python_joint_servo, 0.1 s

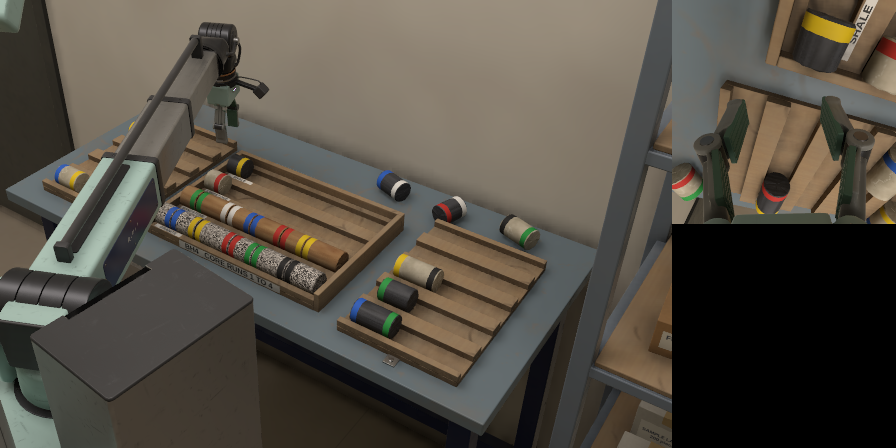R joints 60 94 174 174 -1 -90 95, 462 -709 81, 2 -6 -100, -42 90 -6, 60. Torso joints 643. Base. Camera -827 426 1082, 52 -61 -60, -76 -65 1
arm.servo_j([1.041, 1.635, 0.174, 0.174, -0.011, -1.575, 1.662])
arm.gripper.move(0.060)
torso.move(0.643)
base.move(0.000, 0.000, 0.000)

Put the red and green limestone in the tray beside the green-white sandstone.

arm.servo_j([0.976, 1.630, 0.205, 0.205, -0.011, -1.553, 1.658])
